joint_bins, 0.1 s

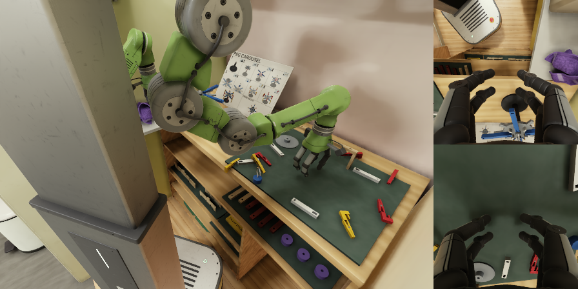R joints 52 -30 70 63 133 130 -57, 301 -482 50, 0 0 -100, -74 67 0, 49, tips 18 -32 147, 18 32 147, -18 32 146, -18 -32 147. L joints -9 -48 76 94 115 156 -1, 365 139 156, 10 -6 -99, 56 83 0, 38, tips 18 27 147, 18 -27 147, -18 -27 147, -18 27 147. Torso joints 751. Base. Camera -326 -342 558, 76 25 -60, 31 -95 0

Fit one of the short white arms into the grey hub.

142 110 138 137 128 129 102 98 128 128 128 128 128 128 128 128 128 128 128 128 128 128 128 128 128 128 128 76 128 128 128 128 128 128 128 128 128 128 128 128 128 128 128 128
